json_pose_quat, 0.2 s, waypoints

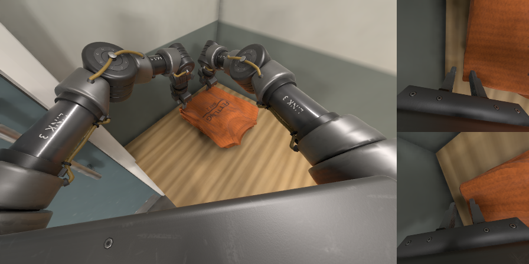R 794 -149 93, 40 1 -92, -79 -51 -35, 31. L 663 3 92, 21 3 -98, -82 -54 -19, 31. Base. Head -8 56. Camera 121 -10 619, 55 -8 -83, -14 -99 0
{"right": {"position": [0.794, -0.149, 0.093], "rotation": [0.105, -0.850, 0.485, -0.177], "gripper": 0.031}, "left": {"position": [0.663, 0.003, 0.092], "rotation": [0.061, -0.873, 0.477, -0.084], "gripper": 0.031}, "base": [0.000, 0.000, 0.000], "head": [-0.141, 0.979]}

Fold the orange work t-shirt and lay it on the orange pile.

{"right": {"position": [0.798, -0.143, 0.095], "rotation": [0.108, -0.849, 0.485, -0.179]}, "left": {"position": [0.668, 0.008, 0.096], "rotation": [0.084, -0.870, 0.477, -0.094]}, "base": [0.000, 0.000, -0.001], "head": [-0.139, 0.979]}
